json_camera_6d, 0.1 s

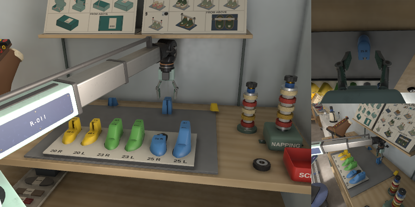R 53 -35 1284, 2 93 37, 99 4 -16, 65. Base. Camera 532, -2 -93 -37
{"arm": {"position": [0.053, -0.035, 1.284], "rotation": [0.163, -0.367, 0.916, 0.986, 0.042, -0.159], "gripper": 0.065}, "base": [0.000, 0.000, 0.000]}

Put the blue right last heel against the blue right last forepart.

{"arm": {"position": [0.053, -0.031, 1.285], "rotation": [0.163, -0.367, 0.916, 0.986, 0.042, -0.159], "gripper": 0.065}, "base": [0.000, 0.000, 0.000]}
